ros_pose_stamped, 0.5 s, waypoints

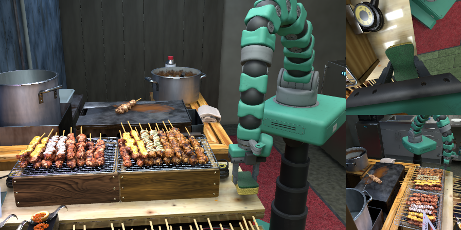R 8 501 60, 0 -1 -100, -71 -70 0, 52. Camera -431 1425 639, 59 -73 -34, -78 -63 1
pose: {position: {x: 0.0078, y: 0.5010, z: 0.0601}, orientation: {x: 0.923, y: -0.385, z: 0.004, w: 0.004}}
gripper: {position: 0.0523}

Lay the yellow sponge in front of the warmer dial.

pose: {position: {x: 0.0053, y: 0.5027, z: 0.0237}, orientation: {x: 0.923, y: -0.385, z: 0.002, w: 0.001}}
gripper: {position: 0.0510}
